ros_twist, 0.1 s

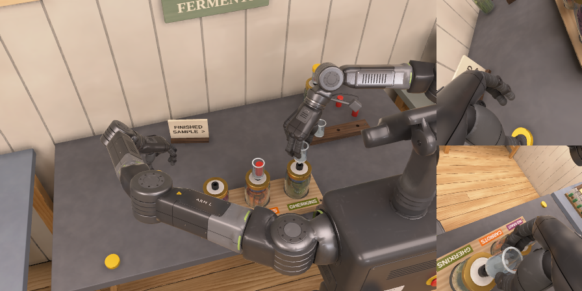R 366 54 221, -1 0 -100, -50 87 1, 28, tips 15 24 124, 24 67 125, 6 66 125, -10 43 56, -22 42 51. L 530 454 89, -1 -1 -100, -36 93 0, 53, tips 15 -13 124, 24 -81 125, 6 -81 125, -10 -40 66, -22 -39 60. Base. Camera -351 427 1134, 65 -12 -75, -24 -97 -5

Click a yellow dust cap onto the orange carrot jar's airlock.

right_twist: {linear: {x: 0.000, y: 0.000, z: 0.000}, angular: {x: 0.00, y: 0.00, z: 0.00}}
right_gripper: {position: 0.013}
right_thumb: {thumb_x: 0.000, thumb_y: 0.000, thumb_z: 0.000}
right_index: {index_x: 0.000, index_y: 0.000, index_z: 0.000}
right_middle: {middle_x: 0.000, middle_y: 0.000, middle_z: 0.000}
right_ring: {ring_x: 0.000, ring_y: 0.000, ring_z: 0.000}
right_little: {little_x: 0.000, little_y: 0.000, little_z: 0.000}
left_twist: {linear: {x: 0.062, y: 0.056, z: -0.103}, angular: {x: 0.01, y: 0.00, z: 0.87}}
left_gripper: {position: 0.053}
left_thumb: {thumb_x: 0.000, thumb_y: 0.000, thumb_z: 0.000}
left_index: {index_x: 0.000, index_y: 0.000, index_z: 0.000}
left_middle: {middle_x: 0.000, middle_y: 0.000, middle_z: 0.000}
left_ring: {ring_x: 0.000, ring_y: 0.000, ring_z: 0.000}
left_little: {little_x: 0.000, little_y: 0.000, little_z: 0.000}
cmd_vel: {linear: {x: 0.000, y: 0.000}, angular: {z: 0.00}}
